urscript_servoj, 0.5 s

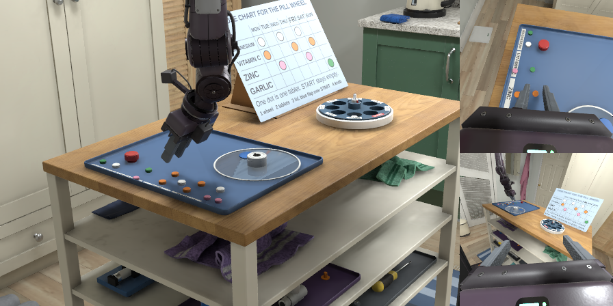R joints -7 48 -6 91 -75 34 165, 356 -198 184, 9 97 -23, 96 -2 28, 110. L joints 38 99 -122 101 16 -29 -44, 151 617 55, 30 47 -83, 84 -54 0, 26. Torso joints 894. Base. Camera -1182 374 564, 93 9 -36, 8 -100 -4
servoj([-0.1222, 0.8421, -0.1005, 1.5964, -1.3154, 0.5969, 2.8722]) # right
rq_move(0) # right
servoj([0.6624, 1.7357, -2.1357, 1.7554, 0.2807, -0.5052, -0.7616]) # left
rq_move(195) # left
set_torso([0.894])
set_base([0.000, 0.000, 0.0000])

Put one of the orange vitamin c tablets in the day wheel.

servoj([-0.1219, 0.8415, -0.1007, 1.5969, -1.3150, 0.5959, 2.8730]) # right
servoj([0.6454, 1.6538, -2.1633, 1.6922, 0.3103, -0.5201, -0.7207]) # left
set_base([0.000, 0.000, -0.0001])
